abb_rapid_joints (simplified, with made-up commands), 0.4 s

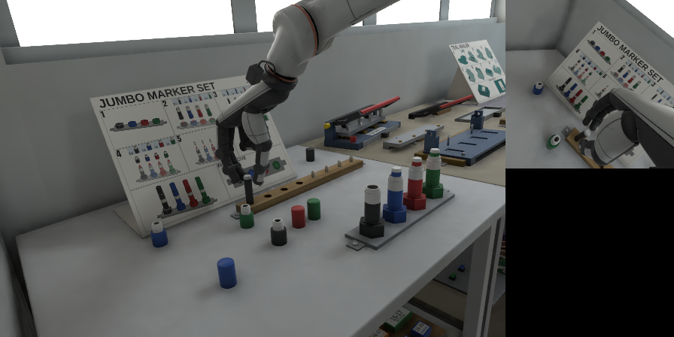R joints -24 18 90 -9 40 -12, 672 304 934, 0 0 -100, 90 43 0, 31, tips 21 41 177, 34 93 178, 9 93 178, -14 57 94, -30 56 84. Torso joints 376. Base. Camera 60 553 1167, 87 -37 -32, -42 -90 -10
MoveAbsJ [-24.4,18.3,90.3,-9.3,40.0,-11.8], v10, fine, tool0;
g_MoveTo 30.5;
Set_thumb [21.2,40.8,176.7];
Set_index [33.8,92.5,178.2];
Set_middle [9.4,92.7,178.1];
Set_ring [-13.9,57.1,93.8];
Set_little [-30.2,55.7,84.4];
Set_torso [376.2];
Set_base [0.0,0.0,0.0];

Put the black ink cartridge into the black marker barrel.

MoveAbsJ [-24.4,18.3,90.6,-9.2,39.7,-11.8], v10, fine, tool0;
g_MoveTo 25.6;
Set_thumb [21.2,44.8,176.7];
Set_index [33.8,89.5,178.2];
Set_middle [9.3,89.7,178.1];
Set_ring [-13.9,57.1,94.0];
Set_little [-29.9,55.9,84.0];
Set_base [0.1,0.1,0.0];
